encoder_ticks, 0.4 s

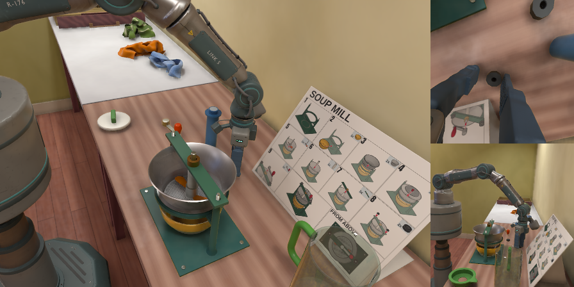R joints 45 70 64 0 45 14, 522 -490 796, 0 0 -100, 86 51 0, 45. Torso joints 256. Camera -125 -854 1413, 66 45 -60, 61 -79 8
2560,2848,2777,2053,2564,2205,45,256

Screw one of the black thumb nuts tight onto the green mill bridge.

2563,2853,2776,2053,2559,2202,5,256
